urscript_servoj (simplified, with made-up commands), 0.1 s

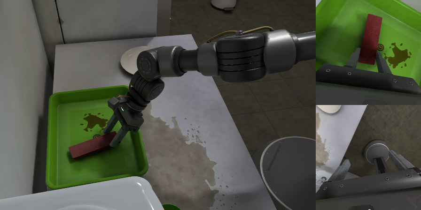R joints 142 -15 -115 79 -59 57 -171, 448 90 1129, 0 0 -100, 0 -100 0, 110. L joints 86 50 -119 57 -51 -20 -18, 621 670 768, 28 51 -81, 87 -48 0, 45. Torso joints 659. Camera 181 1109 1521, 38 -60 -71, -83 -56 3
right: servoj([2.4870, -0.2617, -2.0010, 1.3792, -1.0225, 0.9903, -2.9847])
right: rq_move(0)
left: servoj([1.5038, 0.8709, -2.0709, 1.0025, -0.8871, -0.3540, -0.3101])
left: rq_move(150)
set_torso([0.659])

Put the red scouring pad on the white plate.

right: servoj([2.4861, -0.2614, -2.0021, 1.3785, -1.0221, 0.9905, -2.9857])
left: servoj([1.4953, 0.7651, -2.0484, 0.9051, -0.9325, -0.3332, -0.2946])
left: rq_move(171)
